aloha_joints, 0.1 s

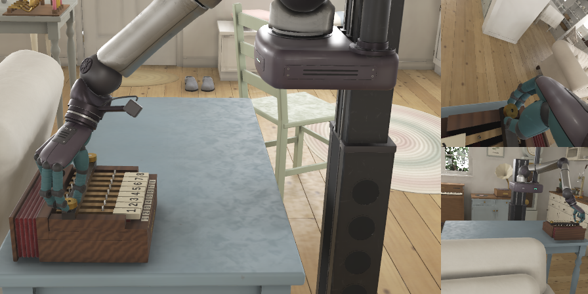R joints -64 74 -46 92 -58 -45 76, 515 343 905, 0 0 -100, 59 81 0, 19, tips 16 28 124, 24 63 125, 7 62 125, -10 43 56, -22 41 51. Torso joints 835. Base. Camera 296 1425 1431, -5 -93 -36, -100 4 2
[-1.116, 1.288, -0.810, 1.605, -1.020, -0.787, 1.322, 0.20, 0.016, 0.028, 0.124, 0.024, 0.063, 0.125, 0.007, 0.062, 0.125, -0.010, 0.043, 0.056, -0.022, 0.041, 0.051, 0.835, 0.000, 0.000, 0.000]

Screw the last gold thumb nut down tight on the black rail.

[-1.211, 1.213, -0.693, 1.650, -0.913, -0.239, 1.746, 0.05, 0.016, 0.044, 0.120, 0.022, 0.056, 0.123, 0.006, 0.056, 0.122, -0.011, 0.042, 0.056, -0.022, 0.041, 0.051, 0.834, 0.000, 0.000, 0.000]
